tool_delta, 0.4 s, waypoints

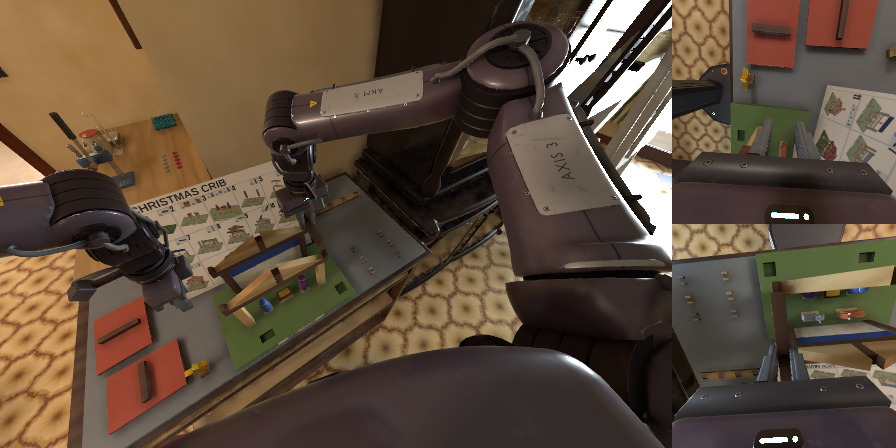R -76 453 377, 0 100 0, -84 0 -54, 15. L -329 478 184, -7 100 -5, -57 0 83, 32. Base. Head -18 50. Camera 675, 0 77 63, 100 0 0

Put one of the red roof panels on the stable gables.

R520591467500500500485 L586553557500508498500
